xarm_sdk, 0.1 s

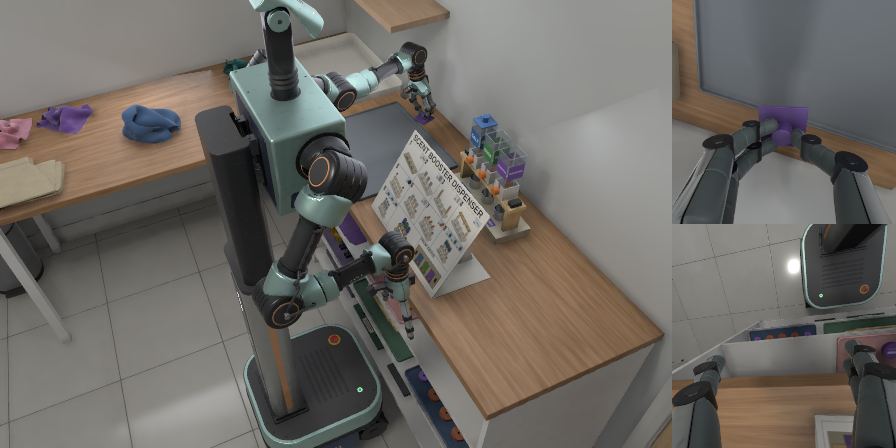R 206 -280 40, 0 -11 -99, 9 99 -11, 126, tips 0 -75 146, 12 74 147, -12 74 147. L 660 403 130, 18 -8 -98, -24 96 -12, 11, tips 0 14 145, 12 -15 146, -12 -13 147. Base. Camera -251 -1088 1315, 24 66 -71, 92 -40 -6
right.set_servo_cartesian([205.9, -279.6, 40.1, -173.6, 0.8, 175.1])
right.set_gripper_position(850)
right.move_thumb(0.0, -74.9, 145.6)
right.move_index(11.5, 73.7, 146.7)
right.move_middle(-11.5, 73.7, 146.7)
left.set_servo_cartesian([660.0, 403.1, 129.9, -173.1, 8.6, -165.0])
left.set_gripper_position(76)
left.move_thumb(0.0, 14.4, 145.0)
left.move_index(11.5, -14.6, 146.4)
left.move_middle(-11.5, -13.2, 146.7)
base.move(0.0, 0.0, 0.0)

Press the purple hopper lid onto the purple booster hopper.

right.move_index(11.5, 73.6, 146.8)
right.move_middle(-11.5, 73.6, 146.8)
left.set_servo_cartesian([682.8, 352.8, 163.2, -173.0, 9.0, -168.5])
left.set_gripper_position(0)
left.move_thumb(0.0, -0.5, 138.2)
left.move_index(11.5, -2.6, 141.4)
left.move_middle(-11.5, -0.2, 141.7)
